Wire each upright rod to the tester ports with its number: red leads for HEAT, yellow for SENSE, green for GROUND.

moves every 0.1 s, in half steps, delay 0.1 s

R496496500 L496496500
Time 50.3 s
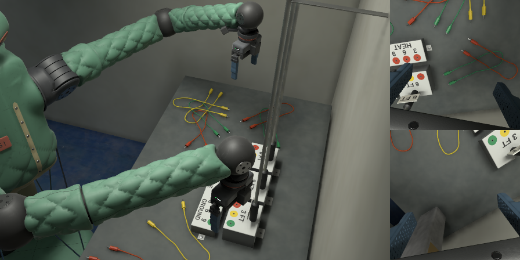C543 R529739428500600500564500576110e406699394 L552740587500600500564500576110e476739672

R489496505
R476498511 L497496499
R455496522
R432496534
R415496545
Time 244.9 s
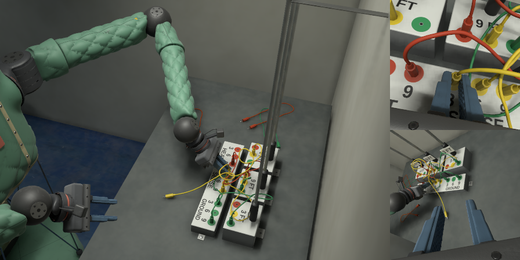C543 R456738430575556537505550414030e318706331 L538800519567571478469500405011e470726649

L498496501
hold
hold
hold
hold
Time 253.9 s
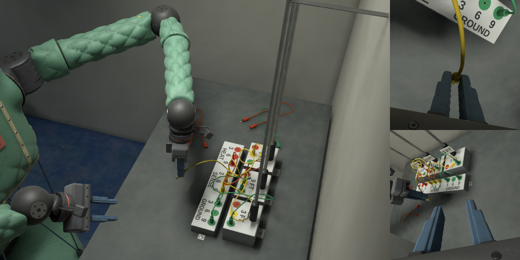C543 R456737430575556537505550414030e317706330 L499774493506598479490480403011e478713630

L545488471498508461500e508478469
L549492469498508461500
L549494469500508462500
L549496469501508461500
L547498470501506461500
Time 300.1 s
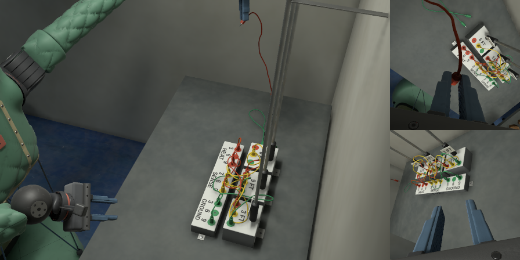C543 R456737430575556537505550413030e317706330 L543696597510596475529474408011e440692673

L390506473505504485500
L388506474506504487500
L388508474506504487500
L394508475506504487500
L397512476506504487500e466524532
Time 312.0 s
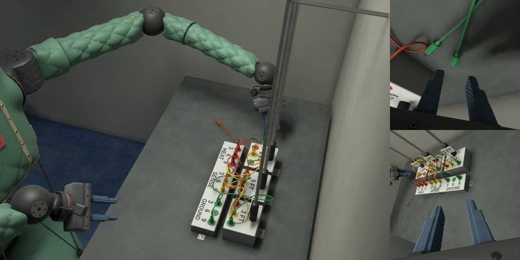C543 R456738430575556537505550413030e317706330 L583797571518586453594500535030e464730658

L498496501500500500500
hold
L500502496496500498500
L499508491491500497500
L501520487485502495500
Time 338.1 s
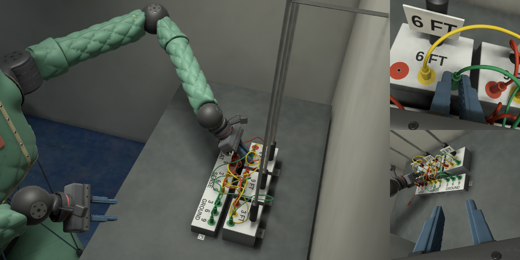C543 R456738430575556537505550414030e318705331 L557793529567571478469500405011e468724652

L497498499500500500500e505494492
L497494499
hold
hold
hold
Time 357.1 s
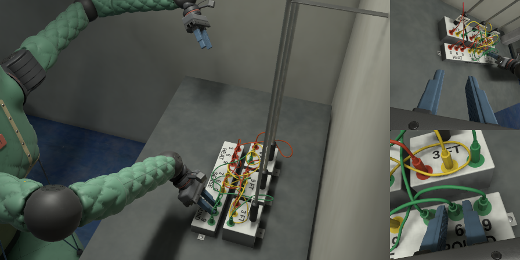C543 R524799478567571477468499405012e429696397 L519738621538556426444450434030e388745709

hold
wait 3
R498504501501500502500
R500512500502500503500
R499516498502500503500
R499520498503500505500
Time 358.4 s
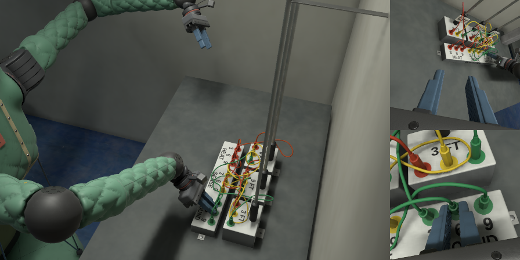C543 R524800478566572477468499405011e430698397 L519738621538556426443450434030e388744709

hold
R499516498502500503500
R498506497501500502500e505502508
R498500497
R499494498500498500500
L494492499500500500500
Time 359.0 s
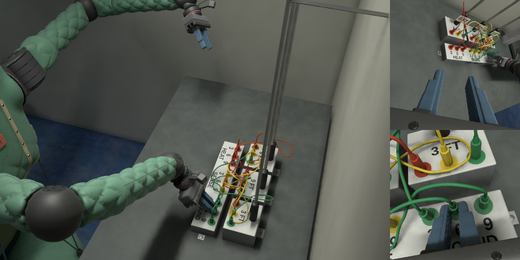C543 R524800478566572477468499405011e430697397 L520738621538556426444450434030e388745709

R499496498
hold
hold
hold
R499496498500502500511
hold
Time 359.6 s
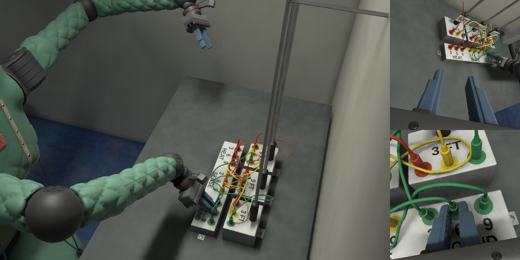C543 R524800478565572477468499405011e430697397 L519738621538556426444450434030e388745709

R499496498501500497500
hold
R493494500
R483484504
R469468508
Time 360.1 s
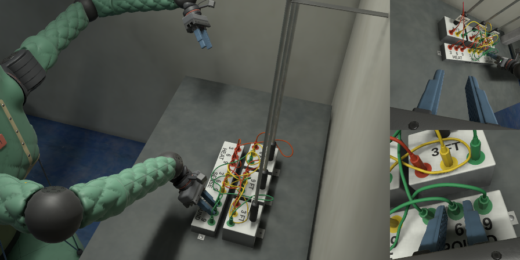C543 R523799478566572478468500405022e429696396 L519738620538556426444450434030e388745709

R455452512e491470504
R443438518e484454505
R435428525499498498500
R437424531497494495500
R445422540496492493500e489452519
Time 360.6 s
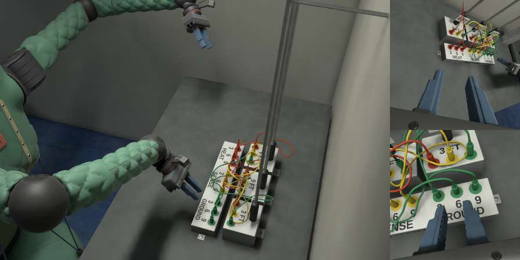C543 R508782485568570478470499405022e423684395 L519738621538556426444450434030e388745709

R455420552495492492508e494448535
R465418563494492490500e500452545
R469420567495492492500e501456547
R470418564496492491500e498452549 L496496498
R471414562496492491500e495452548
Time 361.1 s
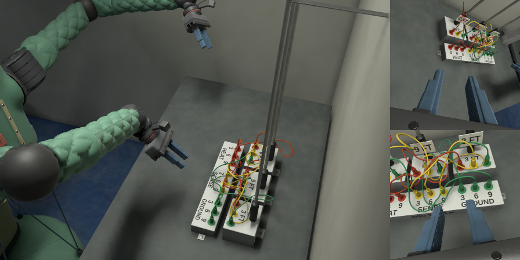C543 R498761501575563481478497403030e420669405 L519738621538556426444450434030e388744709

R471410559494492490500e493452548
R475420554494492490500e493460545
R480442546495492492500e497470540
R486468530496494493500
R491494515498496494500
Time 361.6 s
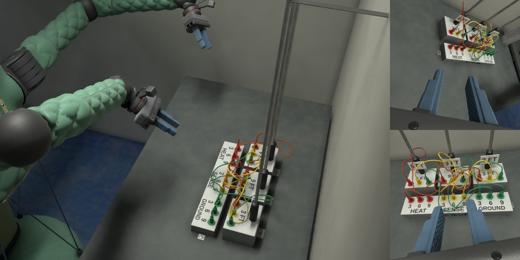C543 R493743515581556483484493402030e417657414 L519738621538556426444450434030e388744709

R495506503500498496500
R497502499
hold
hold
hold
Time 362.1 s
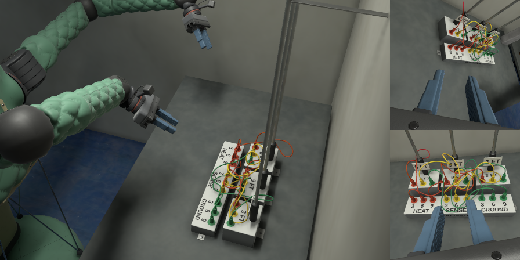C543 R492744516583554484485493401030e417658415 L519738620538556426444450434030e388744709

hold
hold
hold
hold
hold
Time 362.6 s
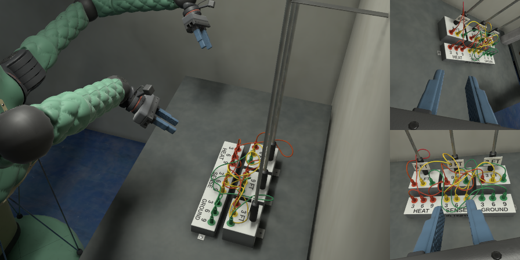C543 R492744516583554484485493401030e417658415 L519738620538556426444450434030e388744709

hold
hold
hold
hold
hold
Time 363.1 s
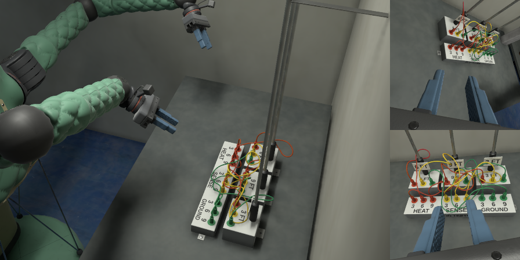C543 R492744516583554484485493401030e417658415 L519738621538556426444450434030e388744709

done
